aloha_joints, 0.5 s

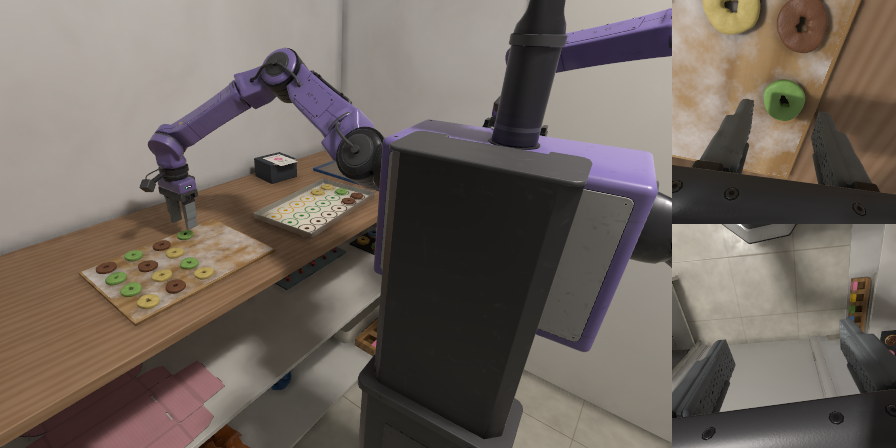R joints 144 8 69 100 116 90 -132, 354 56 267, 0 0 -100, 0 100 0, 94. L joints 148 56 -97 80 66 -68 -106, -8 757 57, 1 0 -100, -1 100 0, 53. Torso joints 691. Base. Camera -547 -98 534, 74 50 -46, 57 -82 2
[2.582, 0.971, -1.699, 1.396, 1.152, -1.185, -1.854, 0.56, 2.514, 0.135, 1.202, 1.746, 2.026, 1.573, -2.305, 1.00, 0.691, 0.000, 0.000, 0.000]

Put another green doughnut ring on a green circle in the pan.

[2.575, 1.002, -1.679, 1.387, 1.146, -1.149, -1.870, 0.56, 2.514, 0.134, 1.202, 1.745, 2.026, 1.573, -2.305, 1.00, 0.691, 0.000, 0.000, 0.000]
